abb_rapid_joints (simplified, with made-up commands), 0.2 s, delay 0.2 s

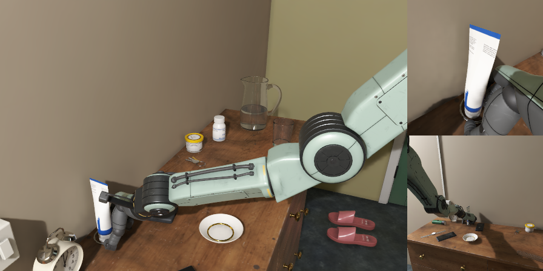R joints -12 33 39 -40 -38 101, 813 88 10, 41 29 -87, 57 -82 0, 34, tips 20 19 135, 21 93 136, 8 53 89, -13 48 79. Torso joints 764. Camera 309 627 612, 37 -83 -42, -91 -41 0
MoveAbsJ [-11.5,33.2,38.9,-39.8,-37.9,101.2], v10, fine, tool0;
g_MoveTo 34.3;
Set_thumb [19.8,19.4,135.4];
Set_index [20.6,92.8,136.4];
Set_middle [7.8,52.7,89.1];
Set_ring [-13.3,48.2,79.5];
Set_torso [764.3];

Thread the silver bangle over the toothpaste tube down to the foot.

MoveAbsJ [-11.2,29.5,49.2,-34.9,-43.0,94.7], v300, fine, tool0;
g_MoveTo 51.0;
Set_thumb [21.7,7.6,148.2];
Set_index [19.3,104.9,149.8];
Set_middle [7.8,52.9,89.6];
Set_ring [-13.2,48.2,79.9];
